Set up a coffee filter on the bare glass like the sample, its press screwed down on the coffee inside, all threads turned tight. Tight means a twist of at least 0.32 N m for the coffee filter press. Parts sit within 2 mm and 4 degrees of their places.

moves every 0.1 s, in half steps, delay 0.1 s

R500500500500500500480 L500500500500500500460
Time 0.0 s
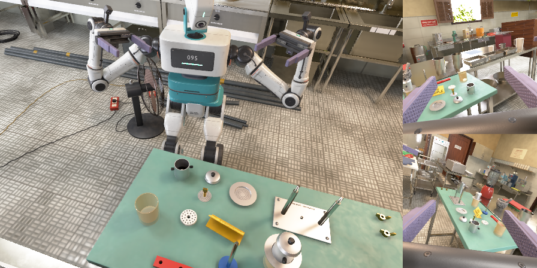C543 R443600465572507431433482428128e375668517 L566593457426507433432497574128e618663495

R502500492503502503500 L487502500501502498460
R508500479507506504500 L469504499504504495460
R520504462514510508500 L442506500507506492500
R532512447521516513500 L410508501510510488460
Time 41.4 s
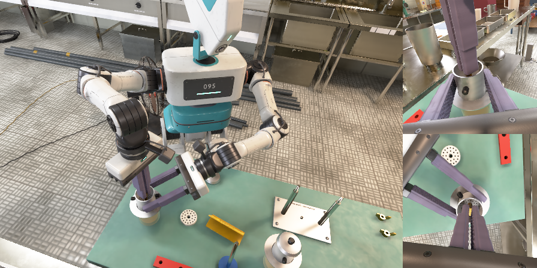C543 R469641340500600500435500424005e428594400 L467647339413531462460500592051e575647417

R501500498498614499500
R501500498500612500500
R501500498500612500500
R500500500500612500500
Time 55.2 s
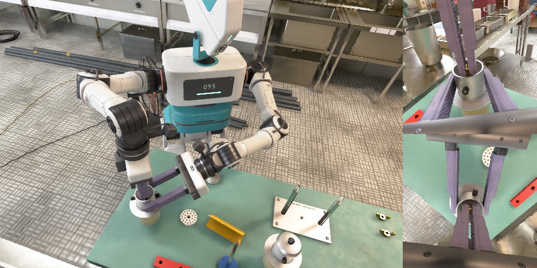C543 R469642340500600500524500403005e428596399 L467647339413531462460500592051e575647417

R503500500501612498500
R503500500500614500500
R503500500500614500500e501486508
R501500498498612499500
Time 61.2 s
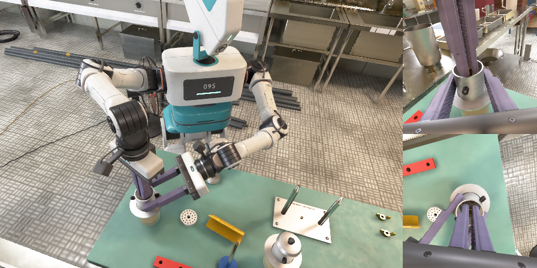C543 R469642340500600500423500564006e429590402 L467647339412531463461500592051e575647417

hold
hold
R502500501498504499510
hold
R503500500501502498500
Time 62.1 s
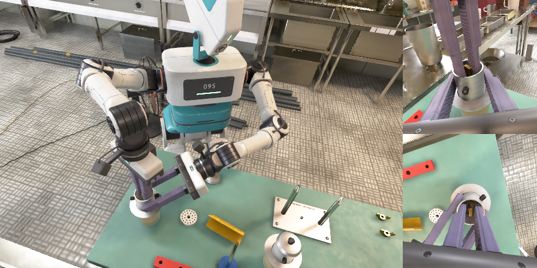C543 R469642340500600500425500566016e429590402 L466647339413531462460500592051e575647417

hold
hold
hold
hold
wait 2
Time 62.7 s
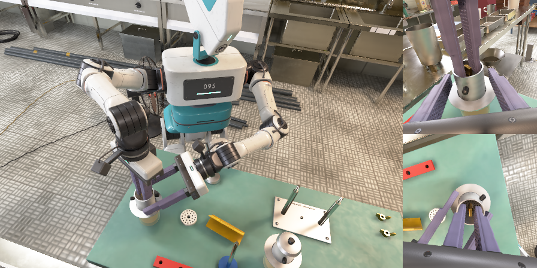C543 R469642340500600500425500566016e429590402 L466647339413531462460500592070e575647417

hold
R500492500 L508498503
R500484500 L515494506
R502472501499496502500 L524492511
R502464501496492502500 L534488515
R505464504492482504500 L542486517501498498500
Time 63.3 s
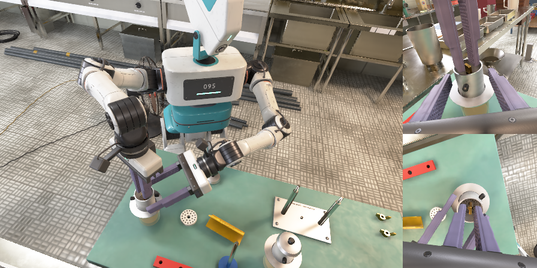C543 R469637340500600500424500564016e431588402 L470646341413531462460500592070e581647418

R510470510490470507520 L548484519501496498500
R520484520486460509500e488476523 L559480521501494496500
R528496529483454510500 L573476522502488494500
R537510537482450507500 L590470523506482492500
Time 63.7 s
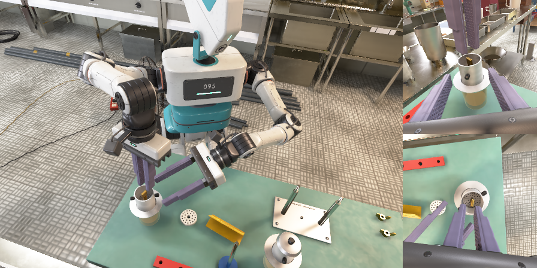C543 R472632343496600492412501548016e430585405 L480643344415533459457500590070e590646420

R548522543481448506500 L606470522507478490500
R553532549480450503500 L618470516510474487500
R558536553482450501500 L623472509511468486500
R561538555480450500500 L622478506515462484500
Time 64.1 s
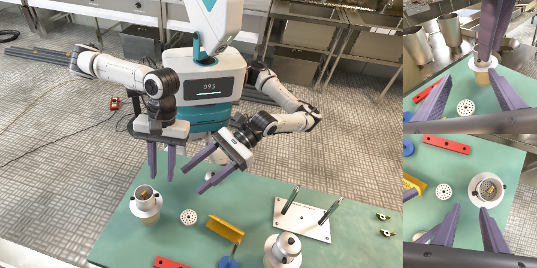C543 R483638353499596474400500507036e420583411 L506635349428542445440500580070e611635430

R563540557481450498500 L621488505518456483500
R563540559481450496500 L612500514519454484500
R561540558482448494500e476510505 L602512524522452484500
R563538559483448492500e479512502 L591522538524450485500
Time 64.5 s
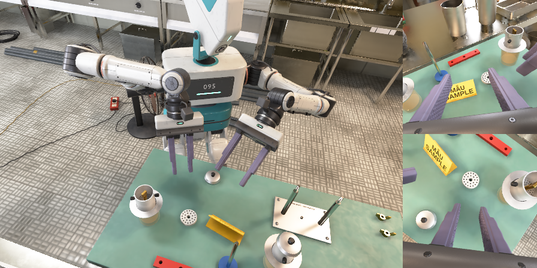C543 R497646366513591461405500469036e415585412 L531634352454557432417499556070e620625437

R561536558484450491500e482516497 L582530551524450488500
R559534554486454489500e485520494 L572534554524454491500
R553530549488460489500e489520492 L565532551523458492500
R538524536492470491500e493516492 L546526539519468494500
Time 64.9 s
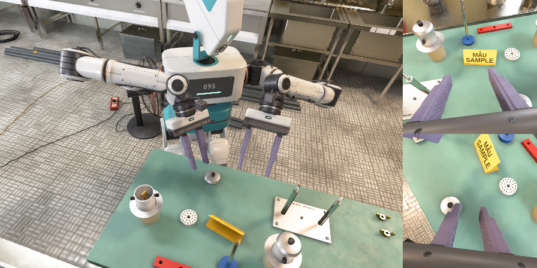C543 R510654378533584458422499437036e413589411 L549640362483571432403499523070e622619440

R523514522496480495500 L529516524512480497500
R510508510 L514510511507490498500
hold
R500500500500500500500
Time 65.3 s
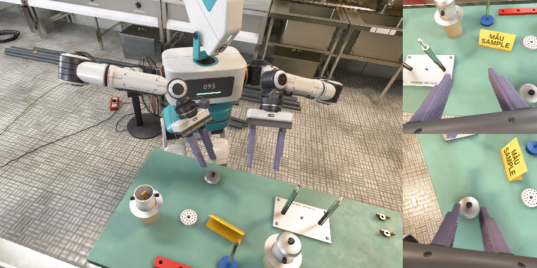C543 R514657382541582460431500428036e412590410 L555643367494576436400500510070e622618441

L497500500
R501502498
R505510494
R510520490
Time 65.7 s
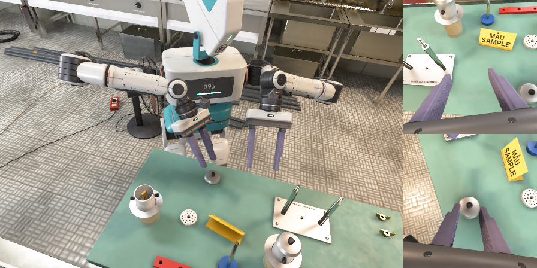C543 R515657382541582460431500428036e412590410 L554643367494576436400500510070e622618440

R516530485
R519536482
R518532483
R512526487
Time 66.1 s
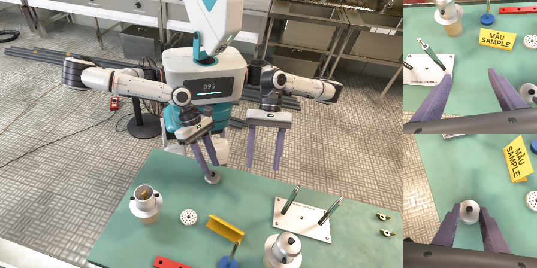C543 R518664379541582460431500428036e418592405 L554643367494577436400500510070e622618440

R509516492
R505510496
hold
hold
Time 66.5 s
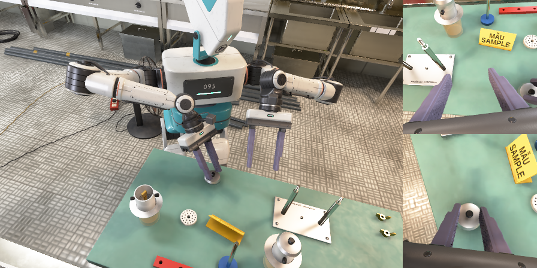C543 R520667377541582460431500428036e419593404 L554643367494576436400500510070e622618440

hold
R501500498500500500464
hold
R500500500
hold
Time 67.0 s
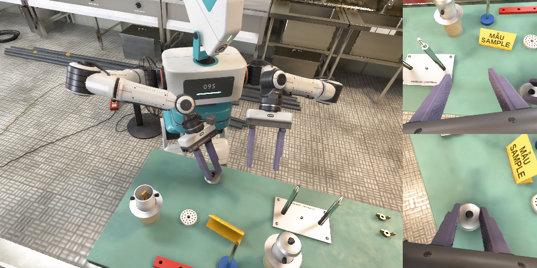C543 R520667377541582460431500428036e419594404 L554643367494576436400500510070e622618440

hold
hold
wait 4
R500492500
R497482498500502500500
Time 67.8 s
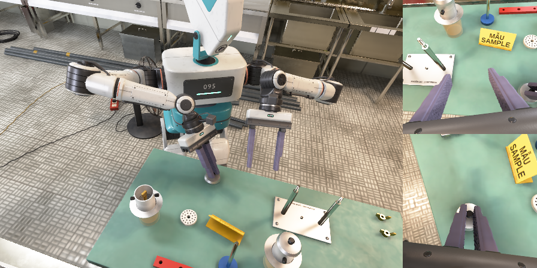C543 R520667377541582460431500428013e419593404 L554643367494576436400500510070e622618440

R488464493498506499500
R476450489500510500500e478482523
R453438480500514500500e462482534
R433428470500518500500
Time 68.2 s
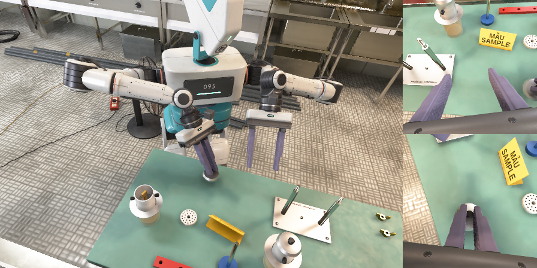C543 R516658375539582458427500432013e414590409 L554643367494576436401500510070e622618440

R414424461500520500500
R408424456500518500500
R403428453500518500500
R403432450500518503500e455512537
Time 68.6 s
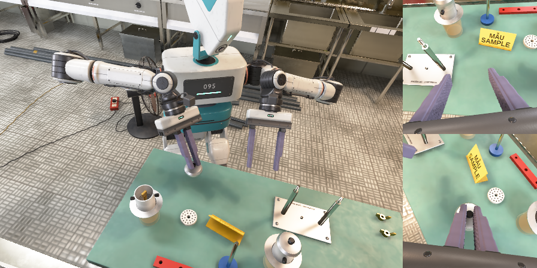C543 R500644368534582453419500441013e403592415 L554643367494576436401500510070e622618440

R402438447500518503500e464510531
R402448444499518502500e469514524
R409470445499518502500e474516518
R423488450500516500500
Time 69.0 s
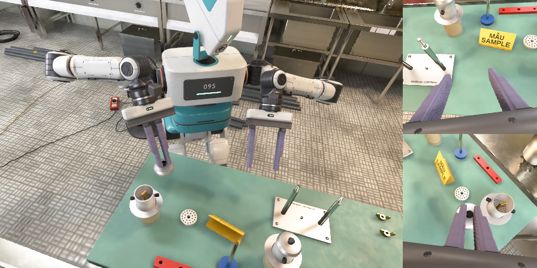C543 R478630357528582450412500452013e395596422 L554643367494576436401500510070e622618440

R447498463499510502500
R468504479499506502500
R486502489
hold
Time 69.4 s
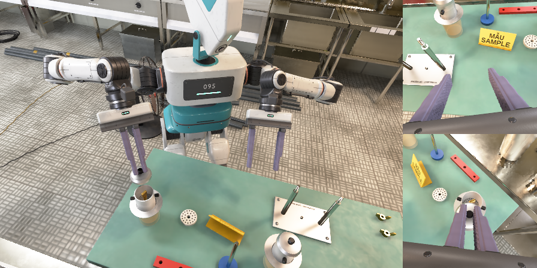C543 R466629348523582448409500459013e392599424 L554643367494576436400500510070e622618440

hold
hold
R508504486
R516508469
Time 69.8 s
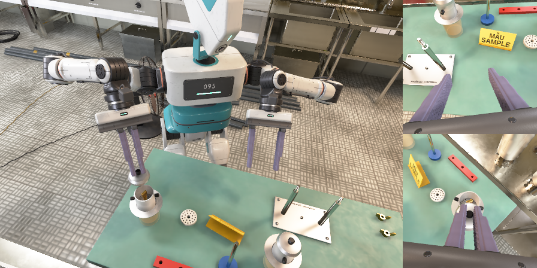C543 R466629348523582447408500460013e392599424 L554643367494576436400500510070e622618440

R517510463
R516510465
R512510474
R508512483
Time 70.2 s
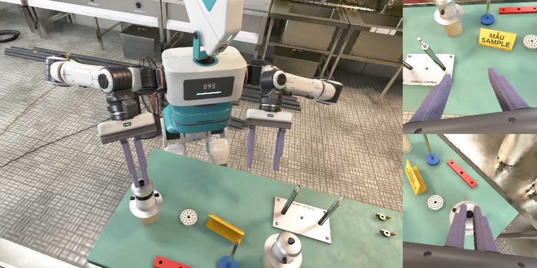C543 R469631340523582448408500460013e396598419 L554643367494576436400500510070e622618440

R503514492
R501514498
R500512500
R500510500
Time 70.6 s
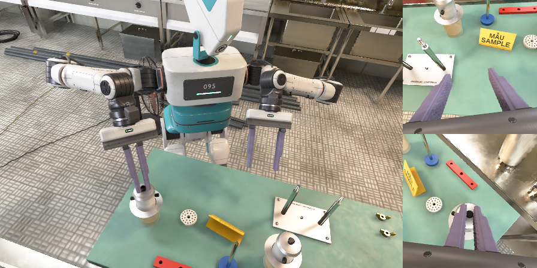C543 R470634339523582447408500460013e396598418 L554643367494576436401500510070e622618440

R500506500
hold
hold
R500500500500500500515
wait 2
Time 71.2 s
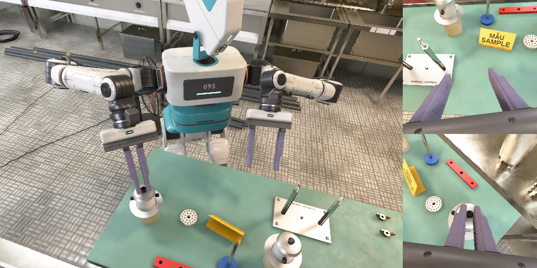C543 R470635339523582447408500460013e396599418 L554643367494576436400500510070e622618440

hold
hold
hold
R499494504
R496486512498502499540e496492512
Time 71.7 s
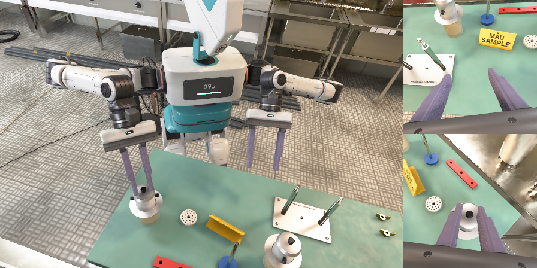C543 R470635339523582447408500460028e396599418 L554643367494577436400500510070e622618440

R491478526498506499540
R487474540497512498531
R485476564494518498500
R483480582494524498500
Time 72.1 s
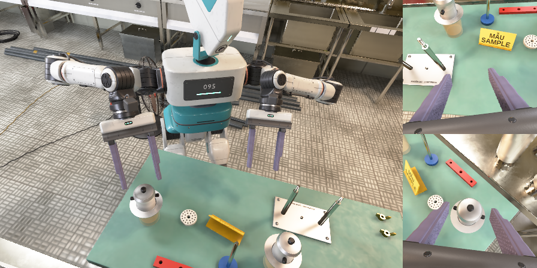C543 R468631346521580444406500466080e392598424 L554643367494577436400500510070e622618440

R484484588494526498500
R485488581494522498500
R487494560496516499500
R492498537499510502500
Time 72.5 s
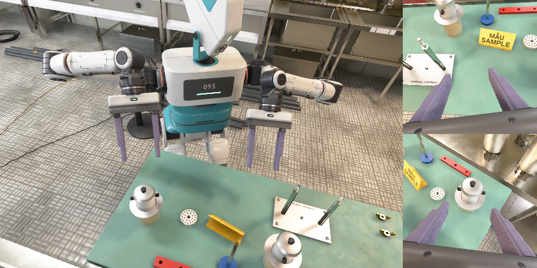C543 R465627362513577437402501481080e389598429 L554643367494577436401500510070e622618440

R498500516
hold
hold
hold
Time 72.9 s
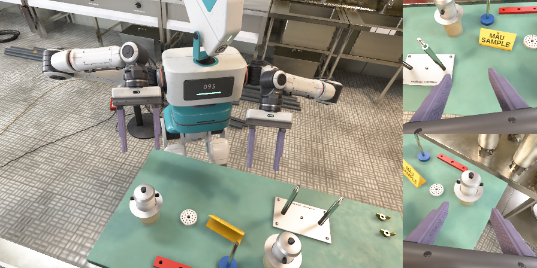C543 R464627367509576436401500485080e389598430 L554643367494577436400500510070e622618440

hold
hold
hold
hold
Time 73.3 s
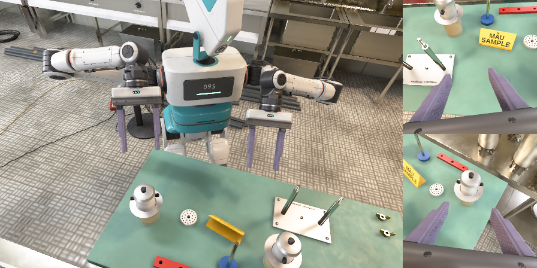C543 R464627367509577436401500485080e389598430 L554643367494576436400500510070e622618440

hold
hold
hold
hold
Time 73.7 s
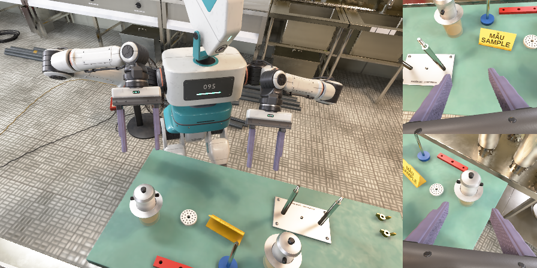C543 R464627367509577436401500485080e389598430 L554643367494576436400500510070e622618440

done
